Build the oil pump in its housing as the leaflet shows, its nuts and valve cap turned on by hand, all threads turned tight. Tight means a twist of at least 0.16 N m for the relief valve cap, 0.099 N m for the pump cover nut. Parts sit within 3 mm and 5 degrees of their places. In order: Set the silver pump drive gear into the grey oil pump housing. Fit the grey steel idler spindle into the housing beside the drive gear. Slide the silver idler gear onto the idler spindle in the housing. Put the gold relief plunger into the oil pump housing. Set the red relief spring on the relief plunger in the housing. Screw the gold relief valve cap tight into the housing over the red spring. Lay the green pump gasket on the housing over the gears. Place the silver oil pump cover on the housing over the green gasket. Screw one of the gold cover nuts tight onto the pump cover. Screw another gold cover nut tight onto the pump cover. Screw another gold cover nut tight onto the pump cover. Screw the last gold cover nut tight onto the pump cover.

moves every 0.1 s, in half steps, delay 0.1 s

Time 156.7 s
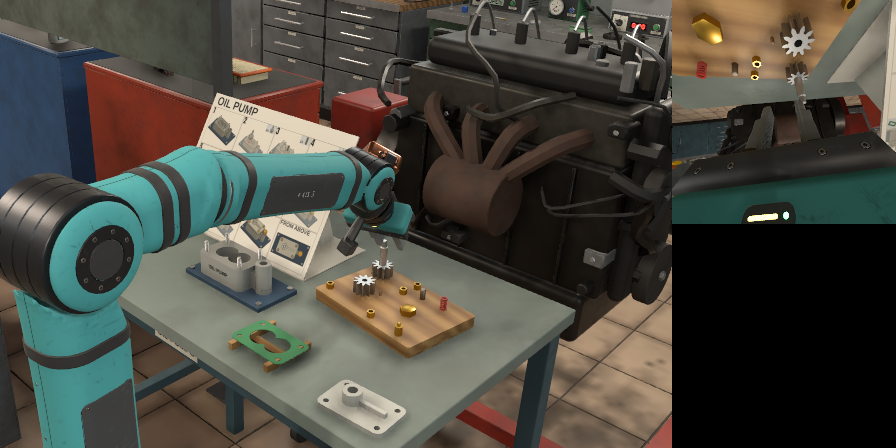C526 R531664565529575560410500543031

R481532533509496497500
hold
R496504501
hold
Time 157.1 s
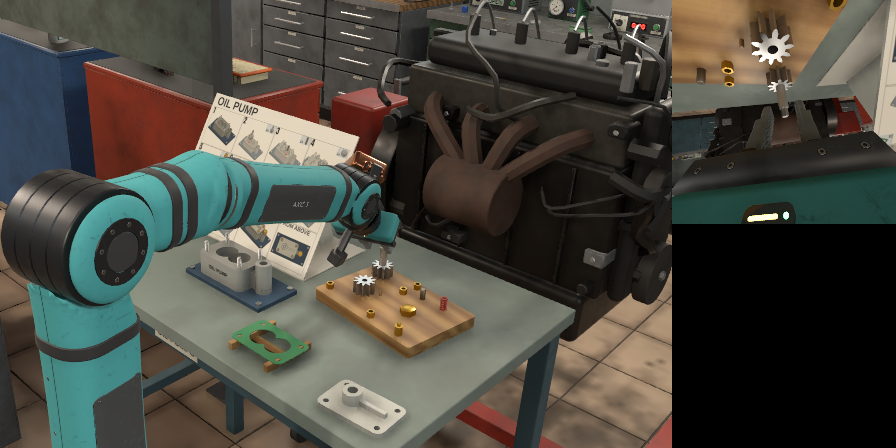C526 R528670571529571564409500541031

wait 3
R500496498
hold
R498494498
R498496498
hold
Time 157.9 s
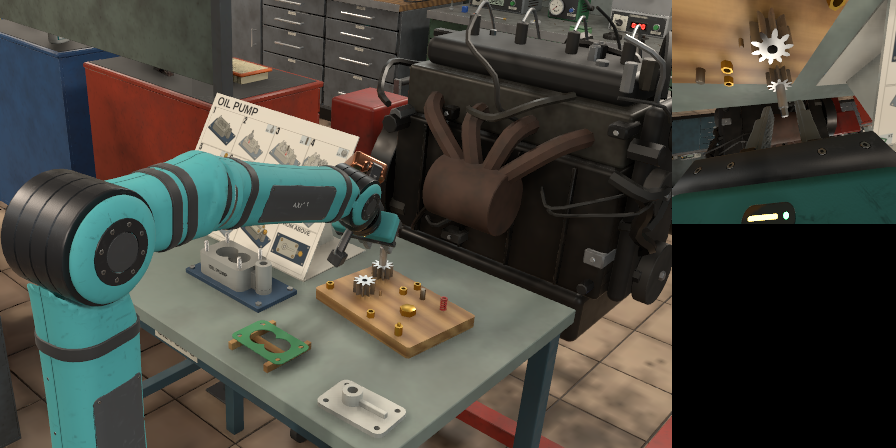C526 R528670571529571564409500541031

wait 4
R502504502
R505512509
R511524518
R514532524
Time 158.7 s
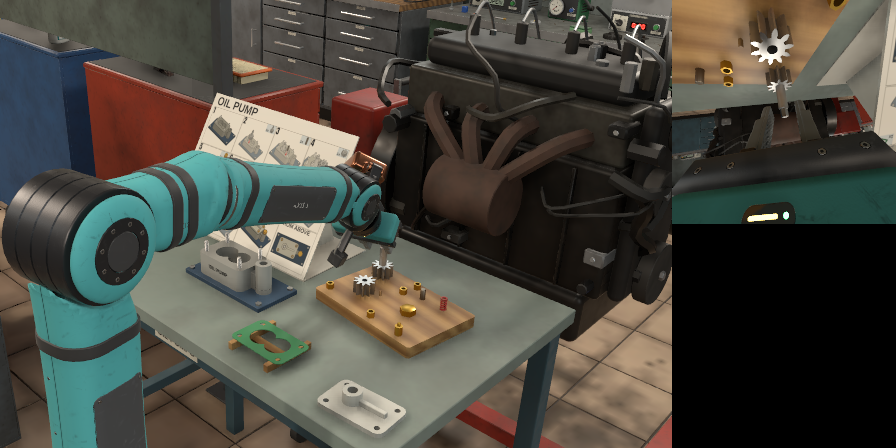C526 R528670572529571564409500541031

R514532524498500500500
R511524520
R507512509
hold
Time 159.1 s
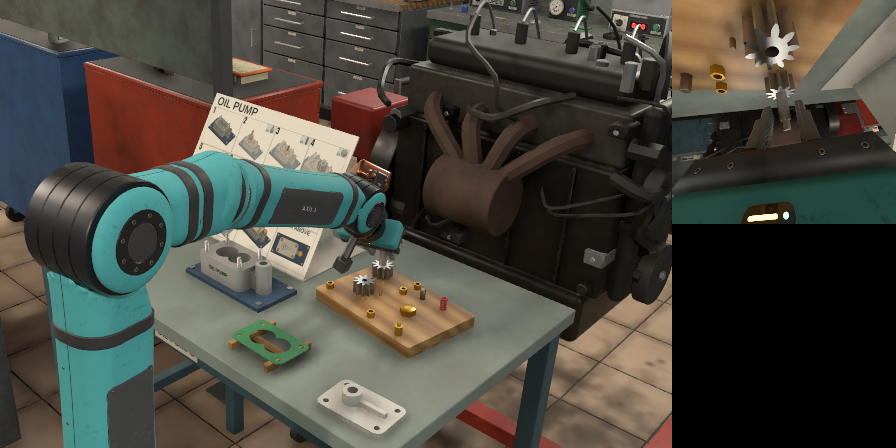C526 R530676576529572563409500541031

hold
R498496498500500500469
hold
hold
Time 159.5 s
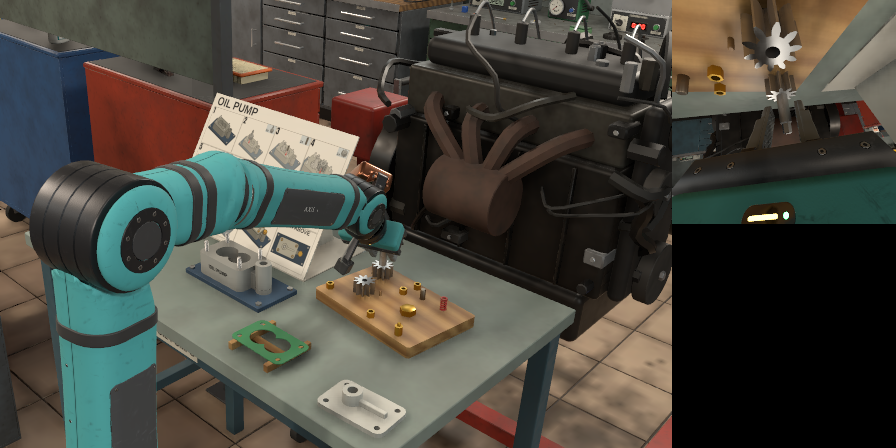C526 R531677577529572563409500541019

R500498498
hold
hold
R500482498
R498466498
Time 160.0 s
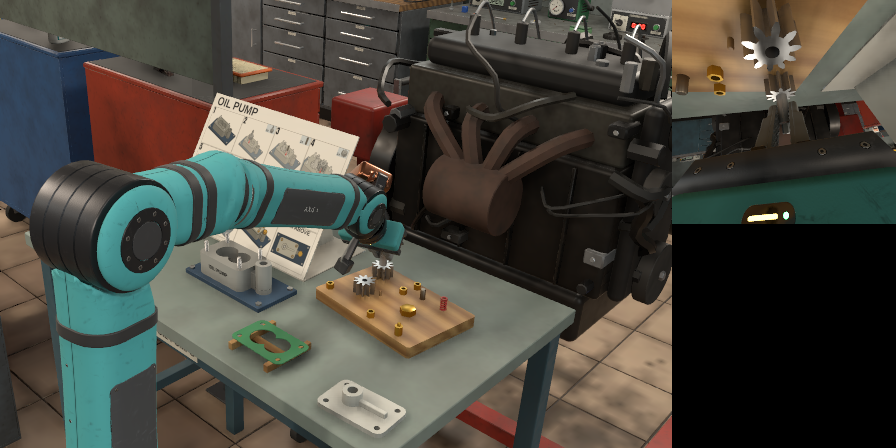C526 R531677577528572563409500541014

R494442497
R485432492
R456436481502498500500
R422452470502496500500
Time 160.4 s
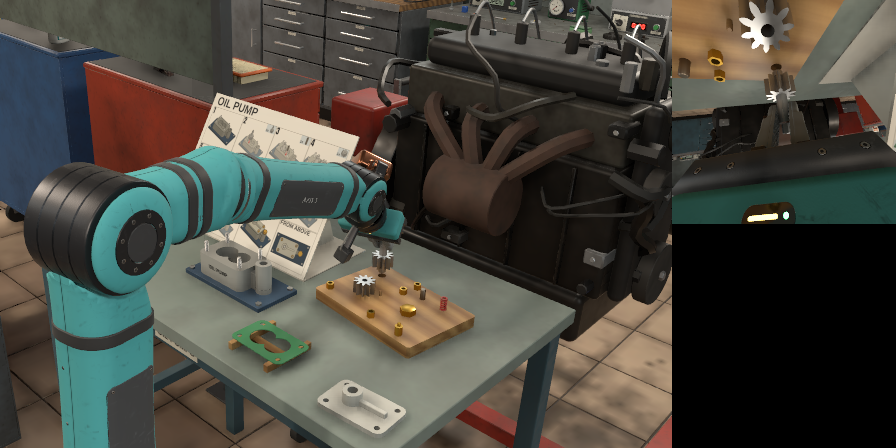C526 R530670576529572563409500541014

R383464470502494500500
R359476481500492500500
R346480499500492500500
R342484514500492500500
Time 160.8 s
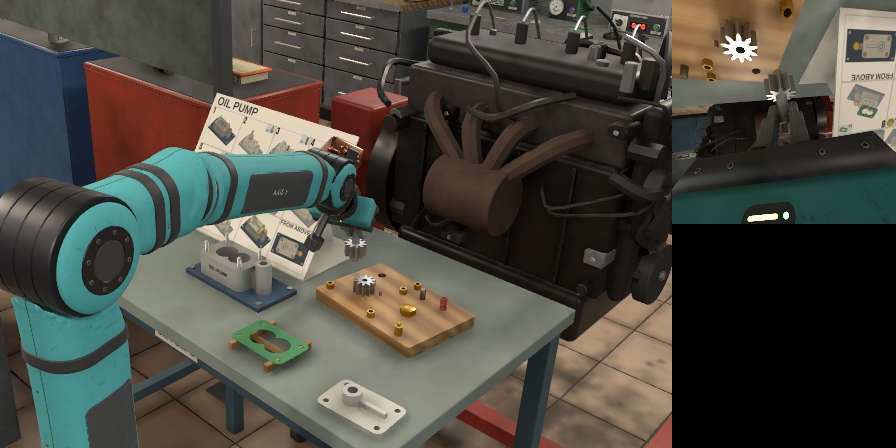C526 R514663572527572564408500539014

R341484524500492502500
R339484532500490502500
R339486532500490502500
R342488530500490500500
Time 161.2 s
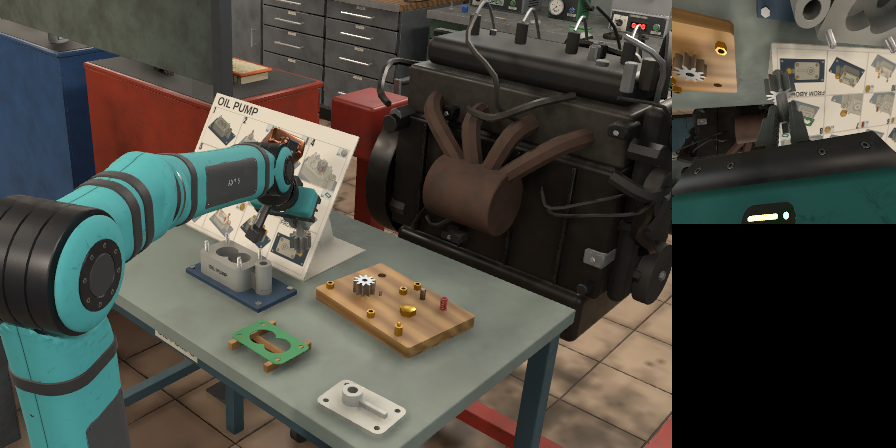C526 R487661575524572565406501535014

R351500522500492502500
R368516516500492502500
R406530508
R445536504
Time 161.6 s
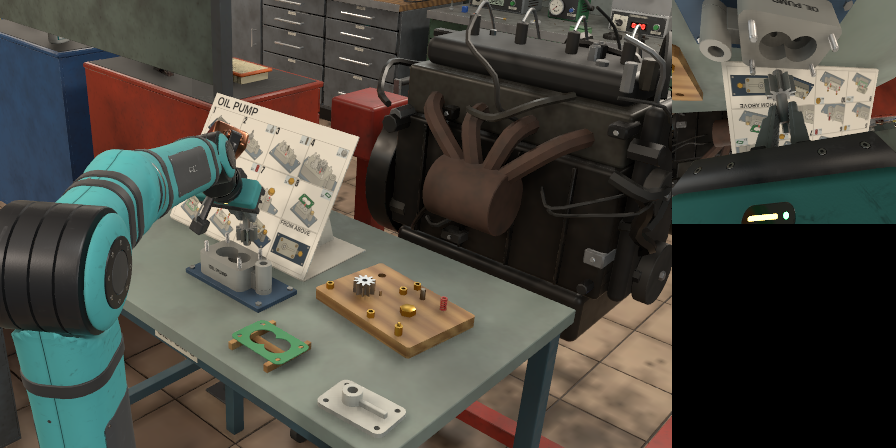C526 R462661580521572566405501530014

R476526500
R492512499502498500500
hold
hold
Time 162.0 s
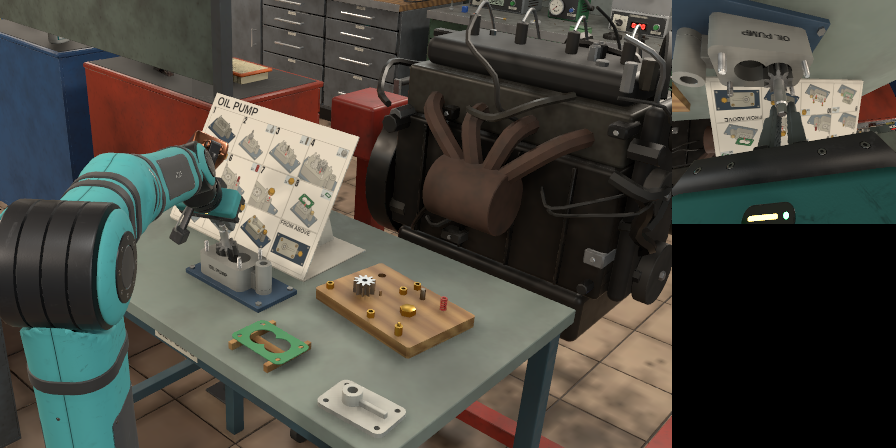C526 R455666581520572566404500529000

hold
hold
hold
R500498498500500500531
hold
